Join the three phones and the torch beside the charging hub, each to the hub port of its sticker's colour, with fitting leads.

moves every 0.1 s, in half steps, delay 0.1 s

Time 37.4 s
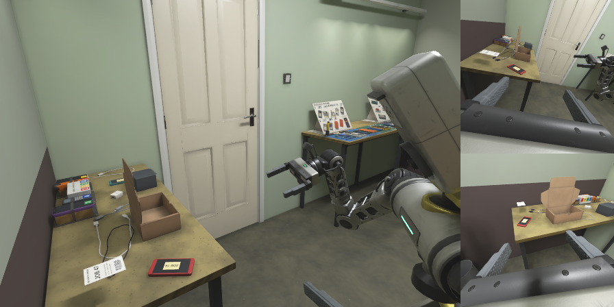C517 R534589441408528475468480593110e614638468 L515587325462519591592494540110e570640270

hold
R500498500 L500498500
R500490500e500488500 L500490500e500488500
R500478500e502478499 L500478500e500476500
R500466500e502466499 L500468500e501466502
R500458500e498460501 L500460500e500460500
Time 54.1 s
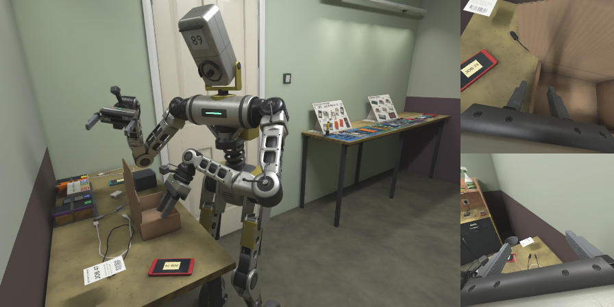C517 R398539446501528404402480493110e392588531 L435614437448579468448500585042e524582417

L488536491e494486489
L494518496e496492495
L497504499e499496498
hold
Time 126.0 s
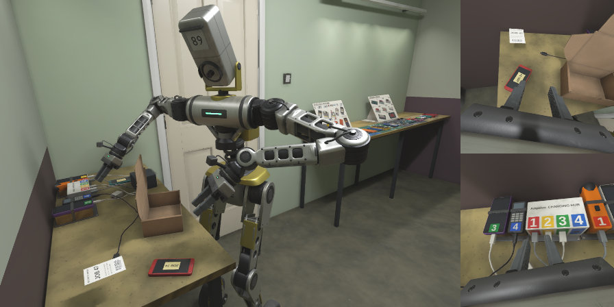C517 R344610509452572450428500569029e400533592 L469595414425564483477500597046e581550414

R567502389505446496500
R567502389501446497500
R565502390498448501503
R562502389496450501500
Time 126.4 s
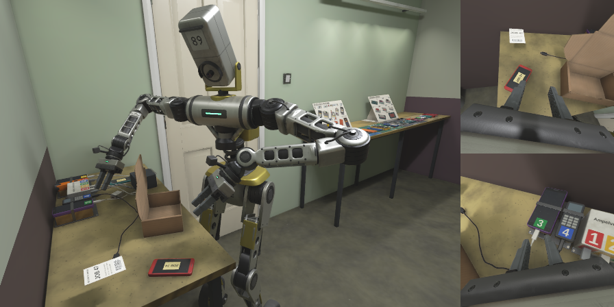C517 R360610485478575438406501534029e386531579 L469595414425564483477500597046e581550414

R561504391496452501500
R564506393496456501500
R566508394496460499500
R567510396496466499500
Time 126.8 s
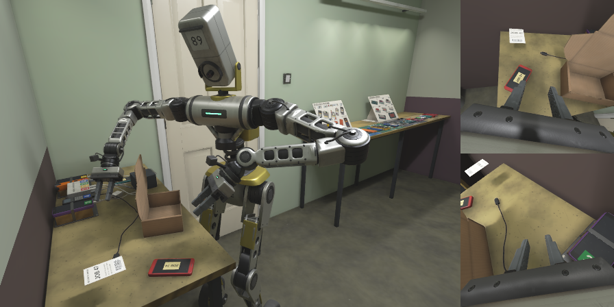C517 R374611460501573432400500499032e376539563 L469595414425564483477500597046e581550414

R566512398496470499500e474528403
R569516401496474499500
R567516402496476499500
R567516406496476499500
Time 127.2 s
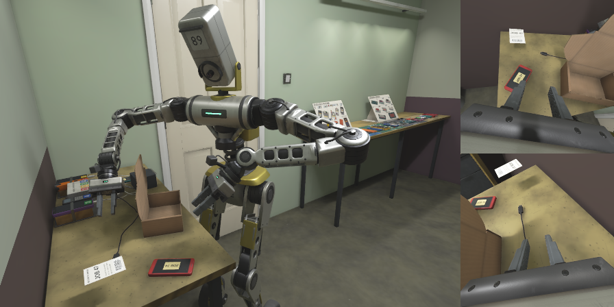C517 R389614437518571432403501475032e370546541 L469595414425564483477500597046e581550414

R558512418496480499500
R541510441497486499500
R524506466498492501500
R510502486
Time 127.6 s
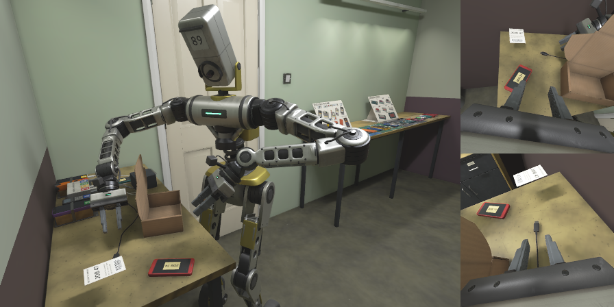C517 R402617420529569434408501460032e371553522 L469595414425564483477500597046e581550414

hold
hold
R500500500
hold
R502506495
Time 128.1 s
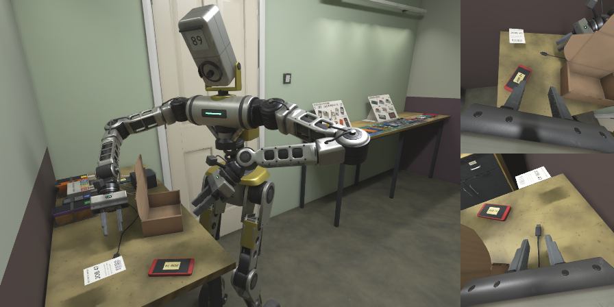C517 R403617418530569434409500459032e372553520 L469595414425564483477500597046e581550414

R505518485
R510530475500502500500
R514536467500504500500
R514536467e515516459
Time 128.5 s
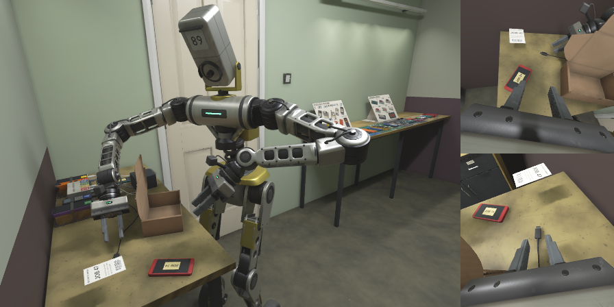C517 R405622414529569433408500460032e373555516 L469595414425564483477500597046e581550414

R512532473500502500500
R507526476
R507524483
R505516485
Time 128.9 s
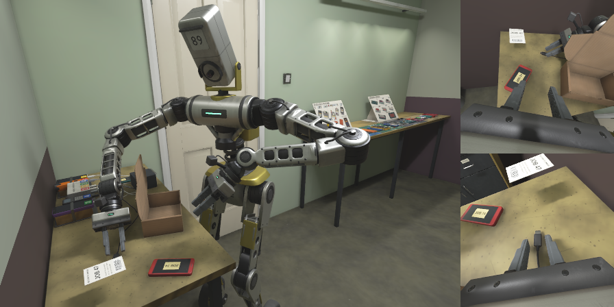C517 R407629408528569433408500461032e376559509 L469595414425564483477500597046e581550414

R502508493
hold
R500500500
R500500500500500500468
hold
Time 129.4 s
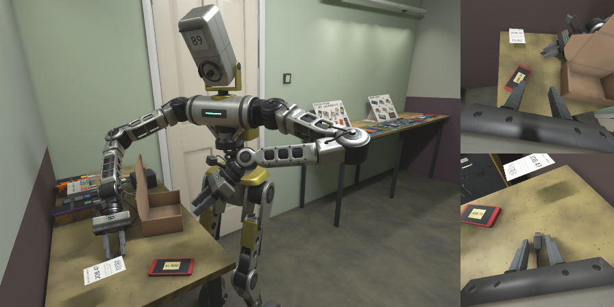C517 R408630407528569433408500461032e378561507 L469595414425564483477500597046e581550414

hold
hold
hold
hold
R495478504
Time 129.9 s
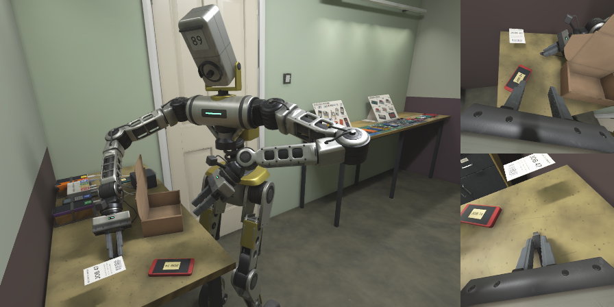C517 R408630407528569433408500461015e378561507 L469595414425564483477500597046e581550414

R491454510
R482438521502500499500
R470436536504500501500
R454456561510500503500
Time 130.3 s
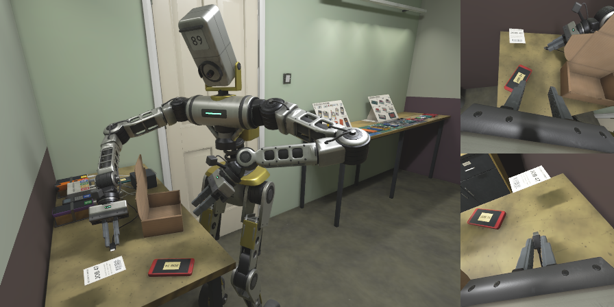C517 R404620410528569434408500462015e375556511 L469595414425564483477500597046e581550414

R440480583515502505500
R434492595517502507500
R434494600517504507500
R436494601515510505500
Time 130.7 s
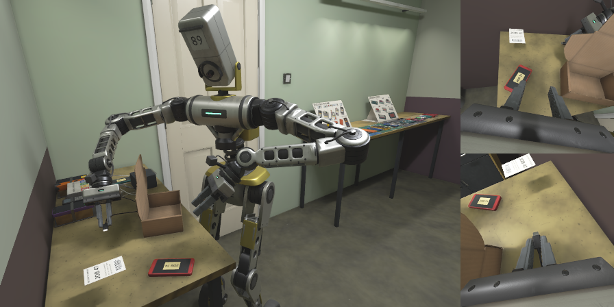C517 R391615429524577441407500463015e370549526 L469595414425564483477500597046e581550414

R440492602511516502500
R445490602509524501500
R450486605507532502500
R455484607504538501500
